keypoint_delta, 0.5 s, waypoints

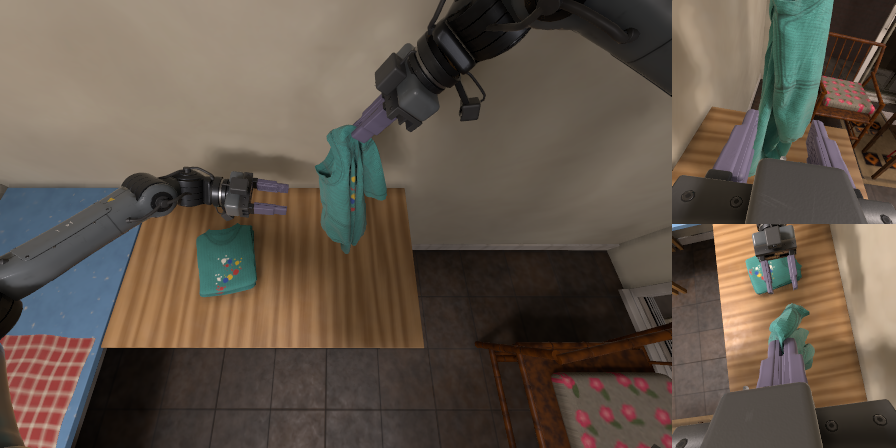R 43 327 312, -58 82 0, 0 0 100, 2. L -129 550 311, 97 24 0, 0 0 -100, 50. Base. Head 0 66. Camera 925, 0 91 41, 100 0 0

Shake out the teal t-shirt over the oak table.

R500484500501502505501502496 L500500501501499500501500500 B500500500
